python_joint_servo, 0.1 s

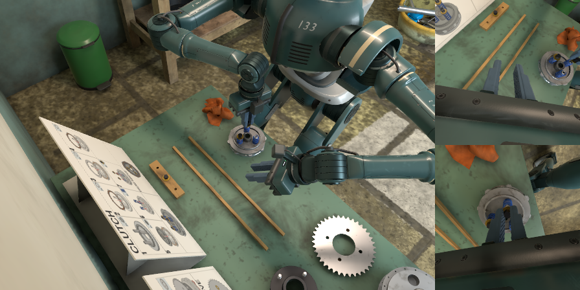R joints 83 7 -86 115 -95 96 -152, 288 46 72, 0 0 -100, -98 17 0, 11. L joints 71 81 -75 122 -66 45 -38, 422 210 128, 32 -70 -64, -91 -41 -1, 22. Torso joints 312. Base. Camera 788 506 889, -37 -45 -81, -77 64 0
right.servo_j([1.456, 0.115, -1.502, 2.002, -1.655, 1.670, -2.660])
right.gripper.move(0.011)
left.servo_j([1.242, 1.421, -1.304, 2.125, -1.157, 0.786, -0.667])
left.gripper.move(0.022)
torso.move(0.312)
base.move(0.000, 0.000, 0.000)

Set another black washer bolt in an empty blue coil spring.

right.servo_j([1.443, 0.117, -1.519, 2.001, -1.674, 1.658, -2.663])
right.gripper.move(0.000)
